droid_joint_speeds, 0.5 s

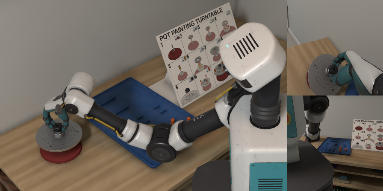R joints 47 8 83 -5 -87 16, 643 -324 851, 0 -1 -100, 94 -35 0, 32, tips 16 23 124, 24 70 125, 7 70 125, -10 43 56, -22 42 51. Torso joints 245. Base. Camera 227 850 1930, 8 -78 -62, -99 -10 0

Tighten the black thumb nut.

[0.34, 0.37, -0.51, 1.46, -0.24, -1.89, 0.66, 0.000, 0.000, 0.000, -0.002, 0.003, 0.000, 0.000, 0.002, 0.000, 0.001, -0.005, 0.016, 0.001, -0.002, 0.009, 0.000, 0.000, 0.000, 0.000]
